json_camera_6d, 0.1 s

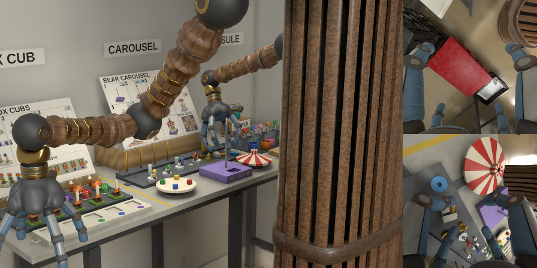R 87 41 2248, 17 95 -25, -46 -15 -88, 91, tips 0 -55 179, 56 0 179, 0 55 179, -55 0 179. L -373 268 1288, 0 97 25, 76 -16 63, 195, tips 0 110 179, 110 0 179, 0 -110 179, -110 0 179. Base. Camera 1487, 0 -97 -25
{"right": {"position": [0.087, 0.041, 2.248], "rotation": [0.872, -0.263, -0.413, -0.459, -0.145, -0.876], "gripper": 0.091, "thumb": [0.000, -0.055, 0.179], "index": [0.056, 0.000, 0.179], "middle": [0.000, 0.055, 0.179], "ring": [-0.055, 0.000, 0.179]}, "left": {"position": [-0.373, 0.268, 1.288], "rotation": [-0.653, -0.192, 0.733, 0.757, -0.163, 0.632], "gripper": 0.195, "thumb": [0.000, 0.110, 0.179], "index": [0.110, 0.000, 0.179], "middle": [0.000, -0.110, 0.179], "ring": [-0.110, 0.000, 0.179]}, "base": [0.000, 0.000, 0.000]}

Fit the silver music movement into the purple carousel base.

{"right": {"position": [0.088, 0.057, 2.250], "rotation": [0.874, -0.264, -0.407, -0.454, -0.146, -0.879], "gripper": 0.091, "thumb": [0.000, -0.056, 0.178], "index": [0.056, 0.000, 0.179], "middle": [0.000, 0.056, 0.179], "ring": [-0.056, 0.000, 0.179]}, "left": {"position": [-0.373, 0.268, 1.288], "rotation": [-0.653, -0.192, 0.733, 0.757, -0.162, 0.633], "gripper": 0.195, "thumb": [0.000, 0.110, 0.179], "index": [0.110, 0.000, 0.179], "middle": [0.000, -0.110, 0.179], "ring": [-0.110, 0.000, 0.179]}, "base": [0.000, 0.000, 0.000]}
